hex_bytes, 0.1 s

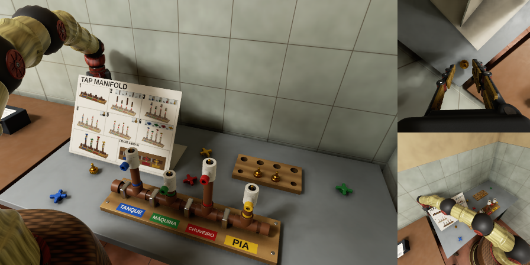R -411 577 1014, 1 100 -1, -89 0 -46, 47. Base. Camera 638, 1 57 82, 100 -2 0

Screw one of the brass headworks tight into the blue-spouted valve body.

7FE7FF86B800800800B07800800800
